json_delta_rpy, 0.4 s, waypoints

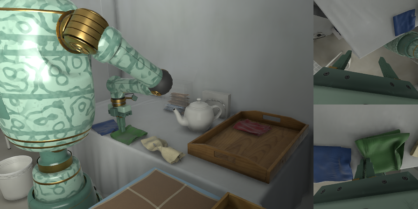R 328 -2 25, 0 -4 -100, 7 -100 4, 5. L 370 392 284, 1 0 -100, -71 -71 0, 81. Base. Camera -332 -884 495, 68 66 -31, 69 -72 -5

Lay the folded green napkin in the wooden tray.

{"right": {"position": {"x": 1.9, "y": -55.0, "z": 144.3}, "rotation": {"roll": -6.4, "pitch": 0.4, "yaw": 1.8}, "grip": 0.06}, "left": {"position": {"x": 0.0, "y": -0.2, "z": 0.1}}}
